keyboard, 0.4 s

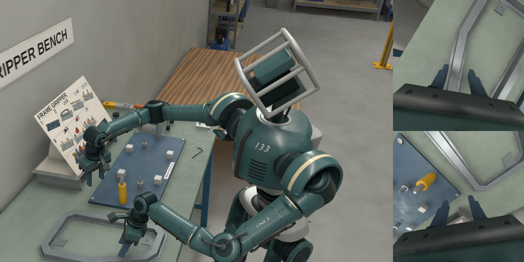R -339 923 1155, -10 99 11, -64 2 -77, 46. L -204 1019 917, -39 92 -5, -12 1 99, 46. Base. Camera 1086, 2 51 86, 100 -5 0

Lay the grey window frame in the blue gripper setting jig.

R> a24 f41 s14 i3 q14 j6
